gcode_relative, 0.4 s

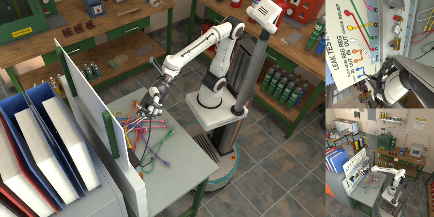R 603 300 547, 42 88 23, 60 -8 -80, 0, tips 27 57 155, 31 77 157, 10 64 89, -14 61 79, -31 59 72. Base. Camera 831 953 1409, -26 -58 -77, -92 39 1

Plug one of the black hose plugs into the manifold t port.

G91 G1 X3.2 Y-18.0 Z-20.4 A11.3 B9.8 C-3.7 S0.2
